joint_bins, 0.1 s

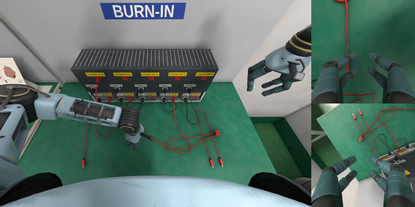R joints 103 80 -82 116 101 -107 -27, 390 -349 348, 0 0 -100, 42 91 0, 29, tips 19 -23 131, 19 22 131, -19 22 131, -19 -23 131. L joints 75 37 -111 125 62 -74 71, 297 90 62, -1 1 -100, -92 39 1, 23, tips 19 20 131, 19 -20 131, -19 -19 131, -19 19 131. Torso joints 763. Base. Head 0 57. Camera 124 -1 650, 55 0 -84, 0 -100 0

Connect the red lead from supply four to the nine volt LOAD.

128 128 128 128 128 128 128 66 128 128 128 128 128 128 128 128 128 128 128 128 128 126 129 117 131 132 116 52 128 128 128 128 128 128 128 128 128 128 128 128 128 128 128 128 128 128
